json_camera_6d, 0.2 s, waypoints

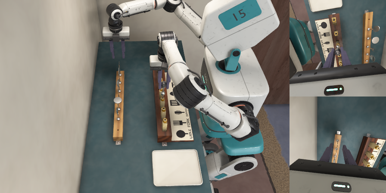R -140 -218 1424, 0 66 75, 100 -2 2, 42. L 87 -50 1236, 1 67 75, -100 3 -2, 24. Base. Camera 1106, 0 -66 -75
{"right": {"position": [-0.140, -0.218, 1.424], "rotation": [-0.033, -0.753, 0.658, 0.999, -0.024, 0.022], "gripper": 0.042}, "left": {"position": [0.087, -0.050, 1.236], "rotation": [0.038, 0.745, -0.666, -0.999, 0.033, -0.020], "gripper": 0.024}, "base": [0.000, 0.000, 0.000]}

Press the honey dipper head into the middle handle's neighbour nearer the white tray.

{"right": {"position": [-0.139, -0.218, 1.423], "rotation": [-0.033, -0.752, 0.658, 0.999, -0.024, 0.023], "gripper": 0.042}, "left": {"position": [0.087, -0.045, 1.242], "rotation": [0.039, 0.745, -0.666, -0.999, 0.028, -0.027], "gripper": 0.000}, "base": [-0.001, 0.000, 0.000]}
